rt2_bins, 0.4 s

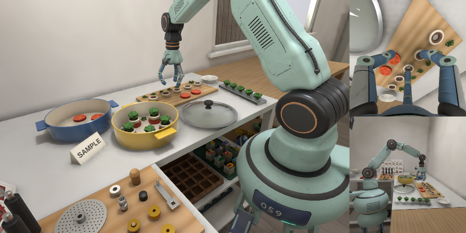R -214 -541 107, 1 -5 -100, -23 -97 5, 60, tips 0 -38 146, 33 19 146, -33 19 146. Base. Camera 481 -28 395, -71 -52 -48, -57 82 -4

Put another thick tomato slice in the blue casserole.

0 89 153 105 136 130 128 147 128 128 128 128 128 128 128 128 128 128 128 128
